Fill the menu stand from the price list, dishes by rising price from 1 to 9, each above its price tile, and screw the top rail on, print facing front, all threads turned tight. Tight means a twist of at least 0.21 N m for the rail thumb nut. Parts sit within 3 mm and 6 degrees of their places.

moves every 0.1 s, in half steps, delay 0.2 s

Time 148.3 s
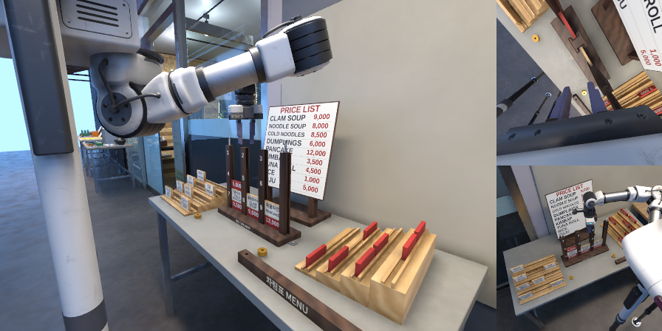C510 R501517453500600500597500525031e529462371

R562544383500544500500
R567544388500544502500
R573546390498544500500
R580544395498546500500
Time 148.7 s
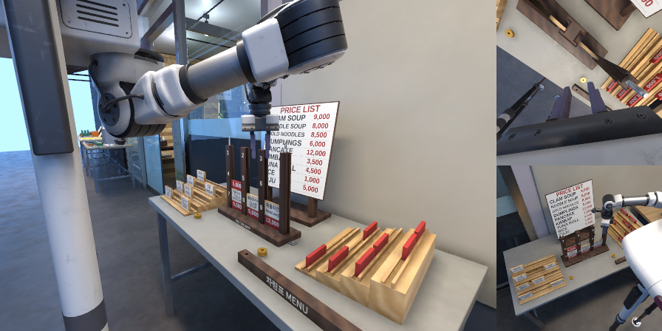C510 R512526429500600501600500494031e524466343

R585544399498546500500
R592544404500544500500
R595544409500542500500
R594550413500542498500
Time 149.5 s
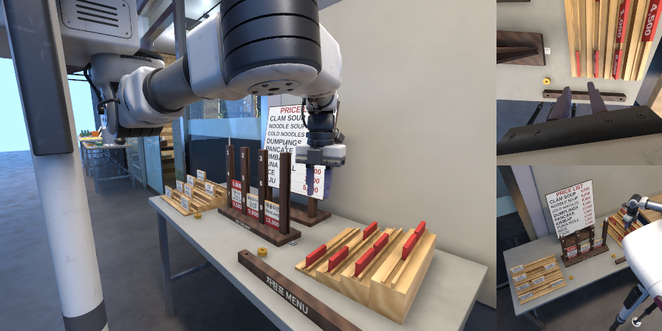C510 R547546392500600500578500438031e507477312

R531608472499514498500
R515586489499506498500
R507556497
R502526500
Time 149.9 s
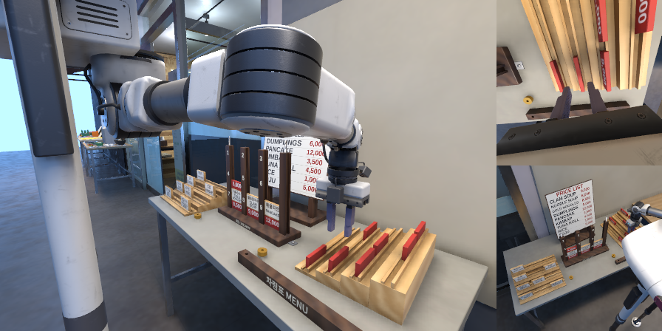C510 R556567384500600500569500428031e507488311

hold
R500500502
hold
hold
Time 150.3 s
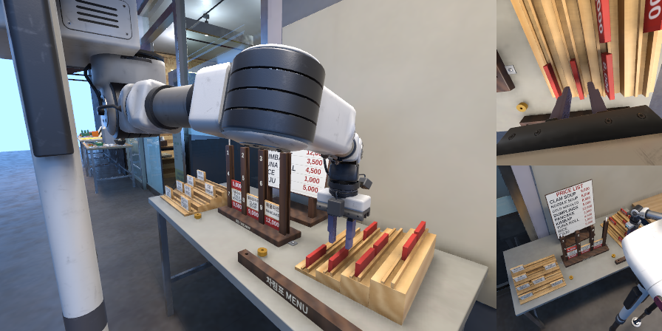C510 R557572384500600500569500428031e507492311

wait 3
R500510502
R501522504
R501538504
R501546502
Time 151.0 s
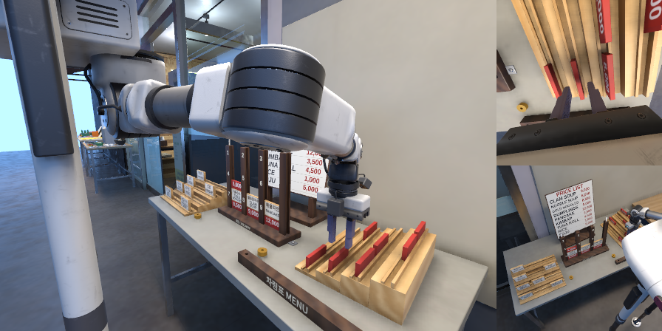C510 R557573384500600500569500428031e507492312

R502544500
R502532500
R500516500
hold
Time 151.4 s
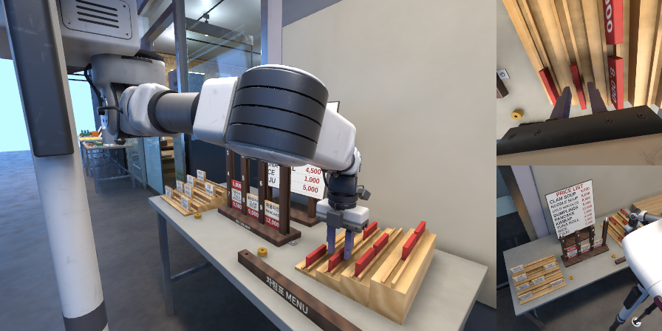C510 R557581385500600500569500428031e509496313

hold
R500500500
hold
R500500500500500500469
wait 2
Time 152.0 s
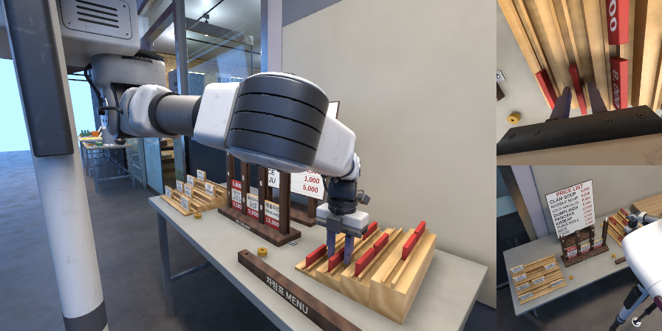C510 R557583385500600500569500428031e509497313

hold
hold
hold
hold
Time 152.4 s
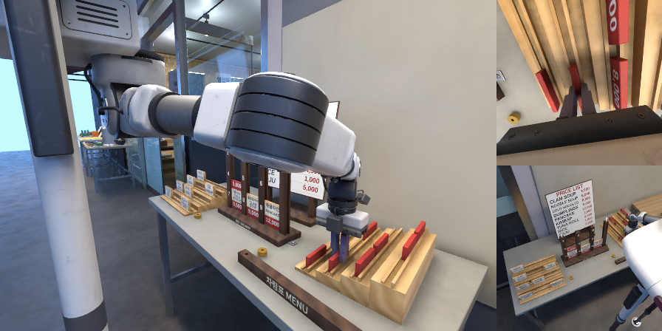C510 R557583385500600500569500428009e509497313

hold
R500486500
R500466502
R497432503e496468493
R495404505500498500500e491458488
R488382509500494500500
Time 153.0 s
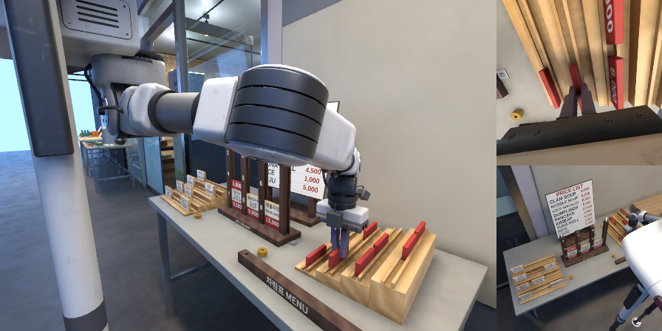C510 R557579385500600500569500428009e508496313

R477376517500488500500
R462378530500480502500
R448386539500472502500
R432400552500464502500
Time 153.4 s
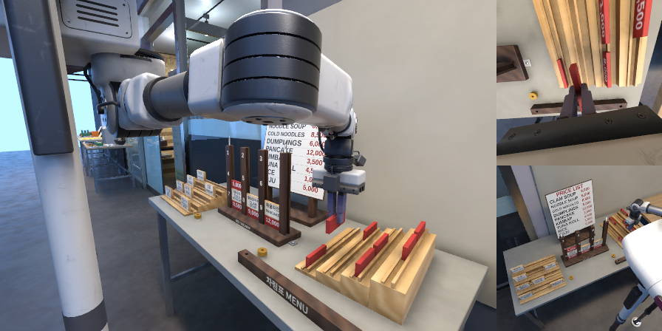C510 R553555387501600500573499432009e507485311

R422414562500458502500
R416428571500454502500
R412438578500450500500
R416442587502448500500
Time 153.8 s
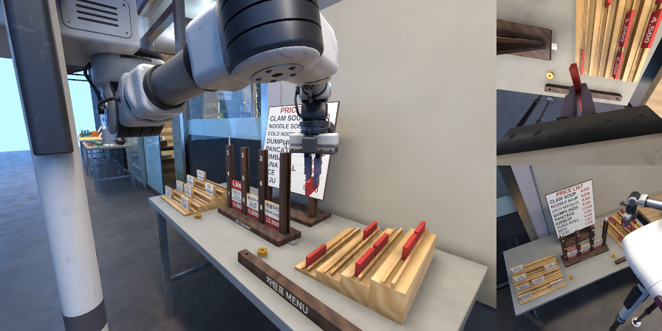C510 R540536398500600500588499453009e507474313

R423442593500446502500
R432442599500448502500
R441442605500448502500
R448442609502448500500
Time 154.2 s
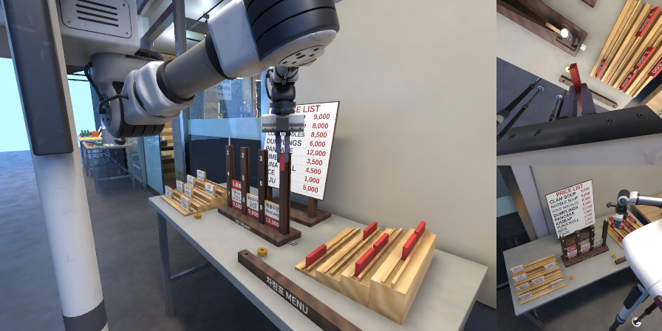C510 R525525412501600500598499482009e513467323

R455442613502448500500
R461444614500450500500
R467444617500450500500
R470446618500450500500
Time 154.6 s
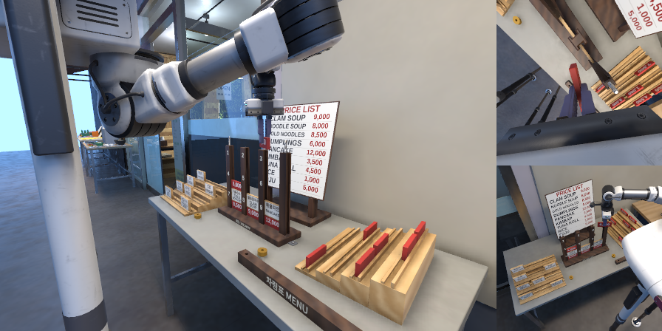C510 R513512436500600500597500523009e523461344

R475456615502452500500
R482502588502464500500
R489552555502478500500
R497568524502490500500
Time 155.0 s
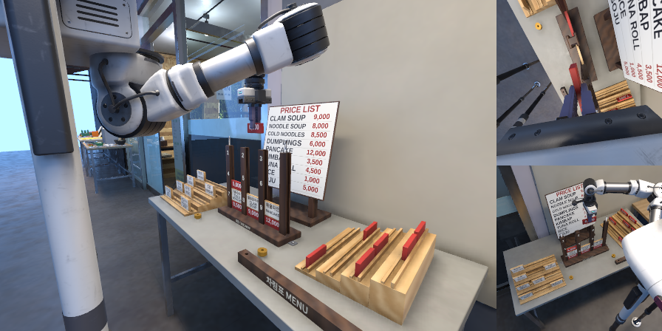C510 R507502460500600500584500554009e527457370

R500550508
R502524500500500498500
R500508498
hold
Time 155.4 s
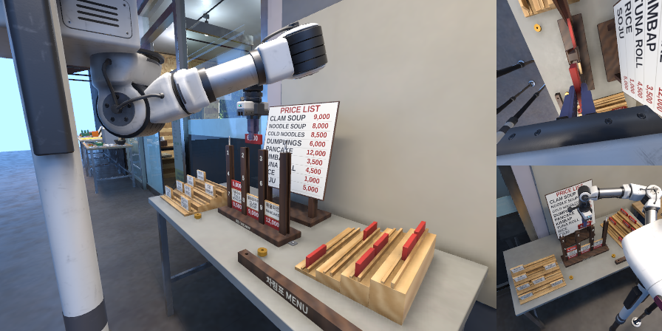C510 R506513465500600500580500560009e529462378

hold
hold
R500500500
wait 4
R500506500495500497500
R502510500488500491500
R501516502488500491500
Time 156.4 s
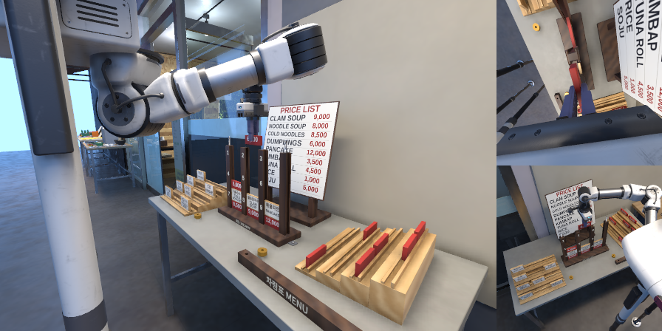C510 R506514464500600500580500560009e529462378

R499516504493500494500
R497518503
R495518503501500502500
R500528502509500506500
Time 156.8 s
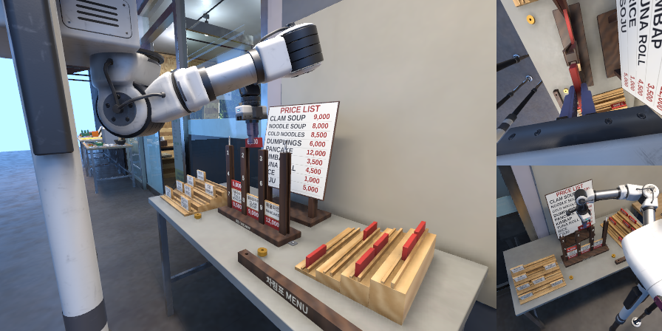C510 R506516465505600494580500560009e528461382

R502536500514500509500
R502542500512500509500
R500540500
R500524500500500500500
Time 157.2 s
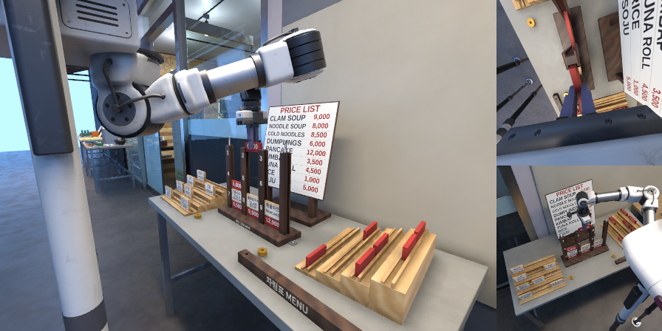C510 R506521465502600498580500560009e529465379

R500510500
hold
hold
hold
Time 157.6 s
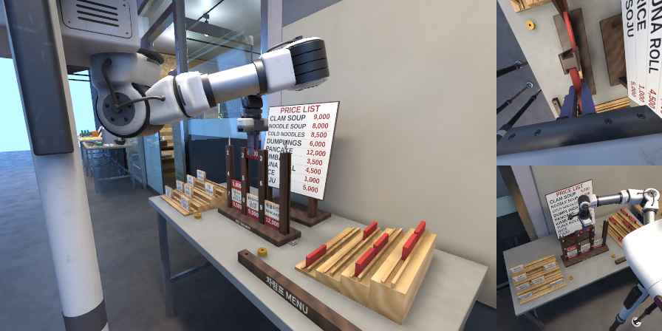C510 R506527465500600500580500560009e530468378

R500502500503500497509
R502506500506500491500
R501512502512500484500
R503516503515500479500e500500484
R505524503518500473500
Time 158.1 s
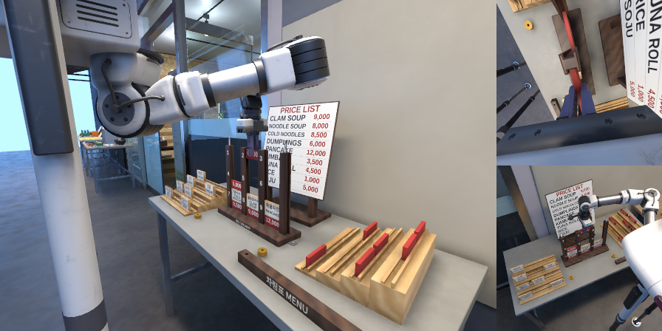C510 R506527465503600502580497560009e530468378

R506522501518500473509
R505522503518500473509
R505522503518500475500
R507534504517500479509
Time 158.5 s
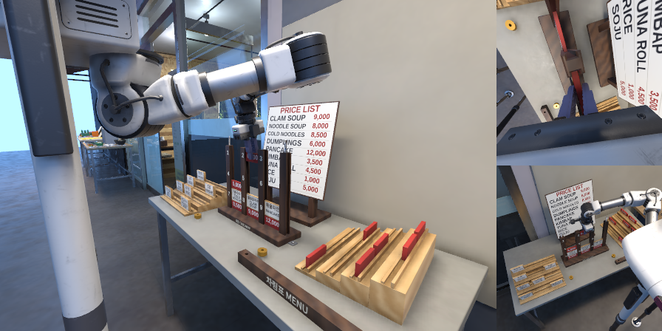C510 R506531465518597513578478559014e530467374

R508550502514500483500
R506572501509500490509
R505588503503500495500
R505598503
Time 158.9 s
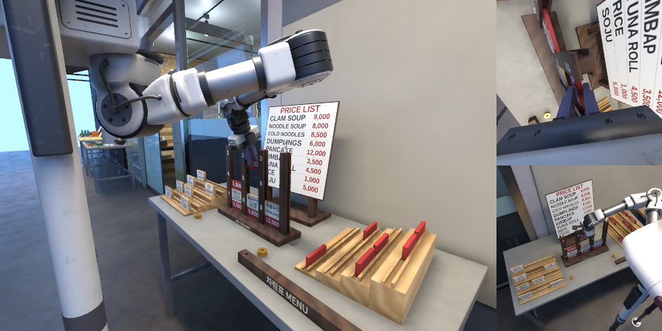C510 R507537465532592524573460555016e530468373

R507596504
R508578502
R505556503
R505530503
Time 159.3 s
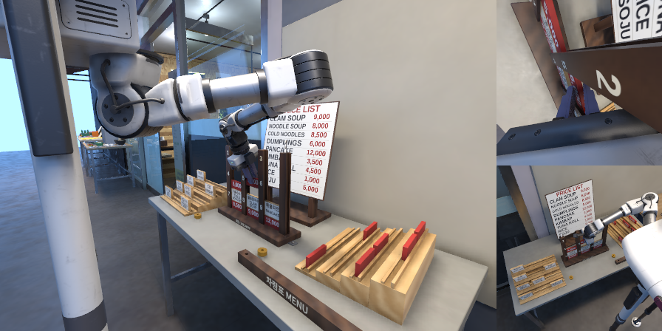C510 R506552465534591525573458555016e532477376

R505514503
hold
hold
R506504501500500498515
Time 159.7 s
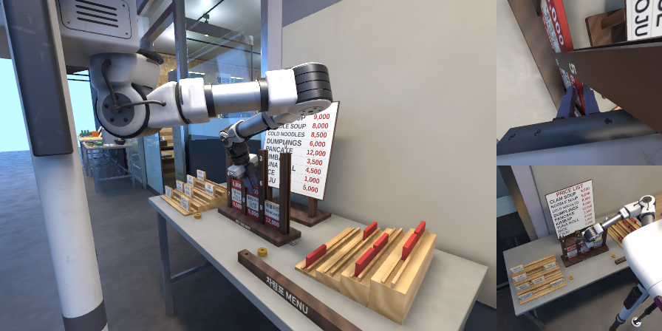C510 R506561465533591525573458555016e533481377

hold
hold
hold
hold
hold
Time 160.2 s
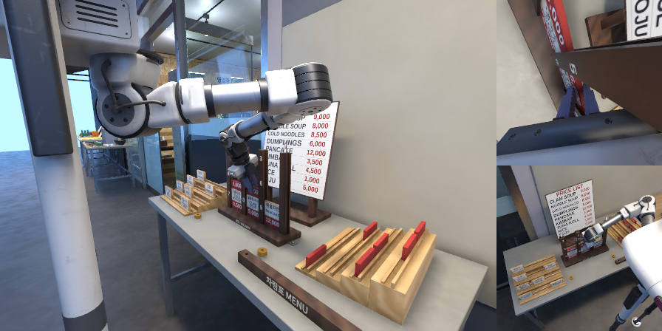C510 R507561465534591526572458555020e533481377

hold
R500500500
hold
hold
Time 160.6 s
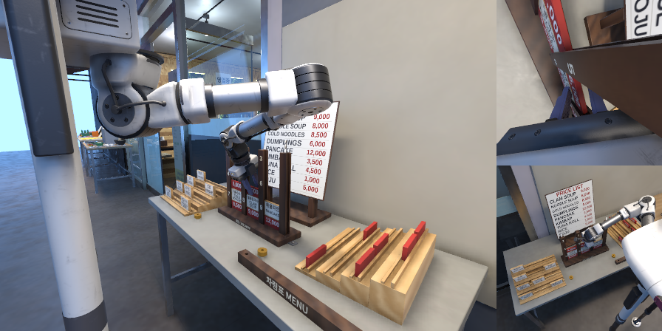C510 R507562466534590526572457554031e533481377

R500482500
R500460500
R500422500
R500392500
R500368502500500502500
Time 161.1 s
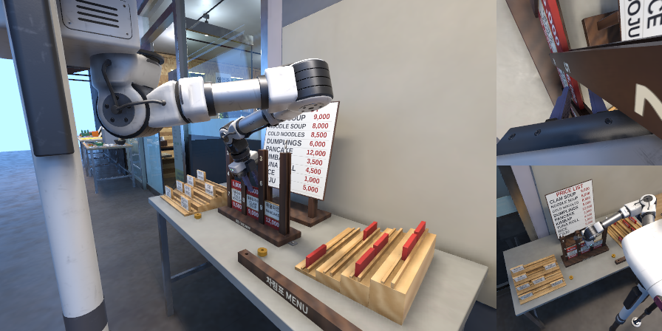C510 R507557466534590526572457555031e532479377

R498362501497500505500e485436478
R498366500488502516500e485446486
R497374497480502526500e488458499
R500384492475504535500
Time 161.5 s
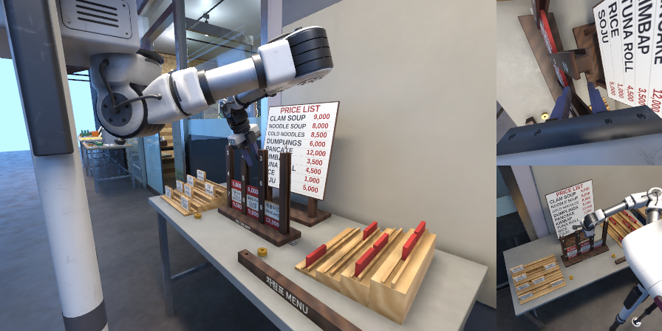C510 R507534466533591525573459555031e530466372

R501398478475508537500
R512432441478520534500
R524470405483534529500
R534516381490544518500
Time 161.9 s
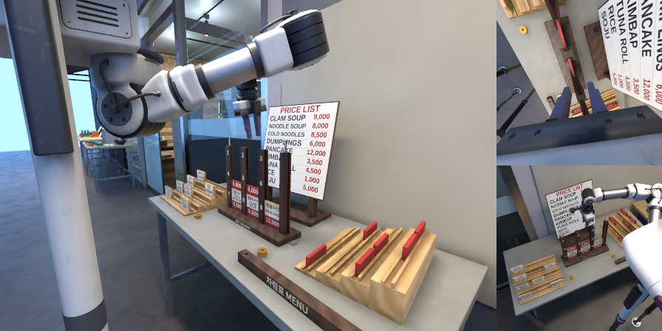C510 R507508462510599508582487556031e527459372

R537548375496546509500
R539566376498546501500
R545570379498548500500
R550570382500548500500
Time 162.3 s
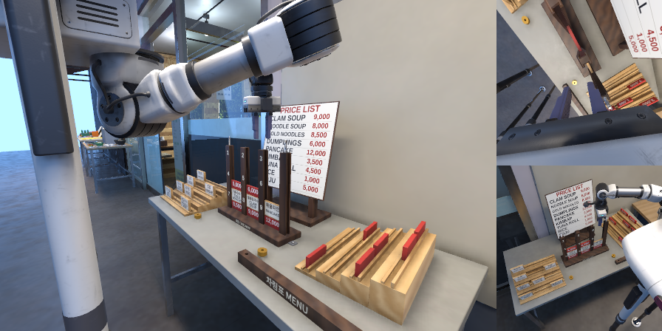C510 R513510442500600501594500534031e526461353

R555570386500548500500
R563570389500546500500
R570570393498546500500
R577570399500548500500
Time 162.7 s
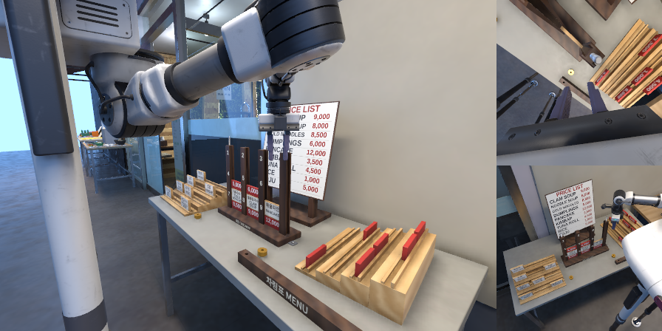C510 R524526416500600501600500498031e517468329

R582568404500548500500
R589568410500548500500
R594568413498546500500
R597566418498546500500
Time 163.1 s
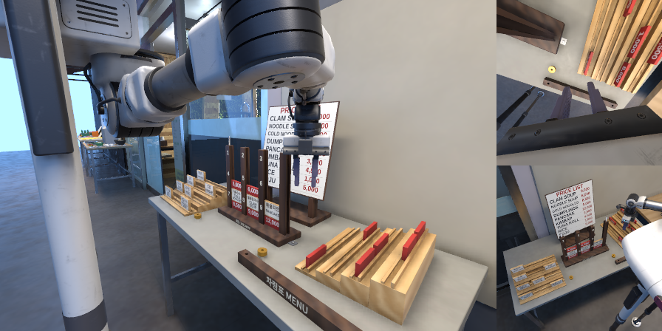C510 R540540396500600501594501465031e508475313

R597566420499546498500
R590572429500542498500e501548496
R575576441500534498500
R547568466500522498500
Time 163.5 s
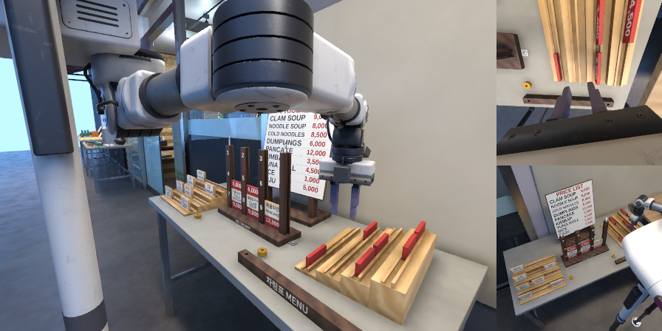C510 R559554380500600500578500437031e505482309

R524550487
R507526497
hold
R500500502500500500500
